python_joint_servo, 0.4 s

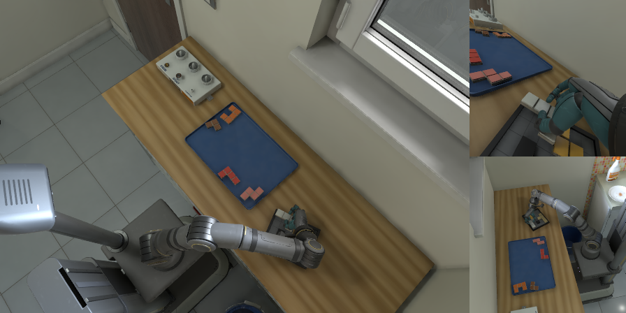R joints 31 38 -25 65 58 93 -69, 469 -230 42, -14 40 -91, 93 36 1, 12, tips 15 22 92, 15 54 92, 5 38 53. Torso joints 375. Base. Camera 195 -253 1119, 25 28 -93, 74 -67 0
arm.servo_j([0.539, 0.659, -0.439, 1.129, 1.008, 1.617, -1.201])
arm.gripper.move(0.012)
arm.move_thumb(0.015, 0.022, 0.092)
arm.move_index(0.015, 0.054, 0.092)
arm.move_middle(0.005, 0.038, 0.053)
torso.move(0.375)
base.move(0.000, 0.000, 0.000)

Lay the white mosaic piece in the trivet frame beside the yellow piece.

arm.servo_j([0.547, 0.669, -0.436, 1.135, 0.998, 1.628, -1.230])
arm.gripper.move(0.000)
arm.move_thumb(0.016, 0.033, 0.087)
arm.move_index(0.017, 0.043, 0.087)
